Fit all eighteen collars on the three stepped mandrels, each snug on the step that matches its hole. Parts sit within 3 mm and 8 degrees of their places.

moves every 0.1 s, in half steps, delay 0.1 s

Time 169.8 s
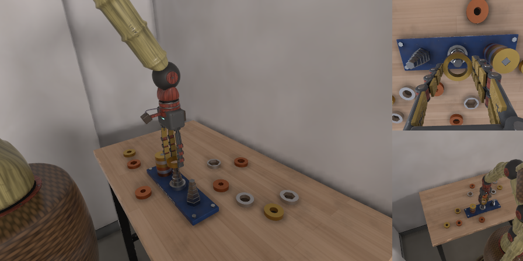C524 R477600417500600500444500583057e425447383

R498560498
R496552497500500500500
R496536497
R496522497
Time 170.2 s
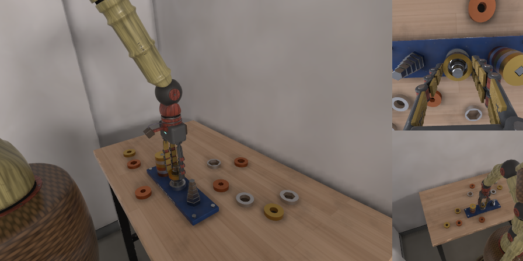C524 R478613417499600500444500583057e431454387

R498516498
R498512500
R498512500
R498508500
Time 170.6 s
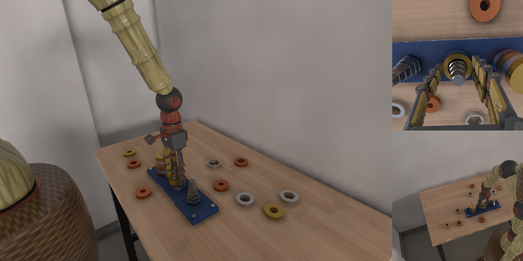C524 R477618417499600500444500583057e434457389

R498504498
hold
hold
hold
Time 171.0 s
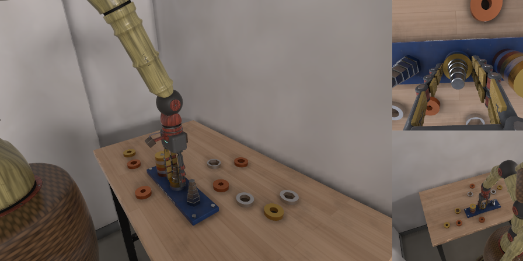C524 R477619417499600500444500583057e435458389

R498498500500500500510
R498498500500500500509
hold
hold
hold
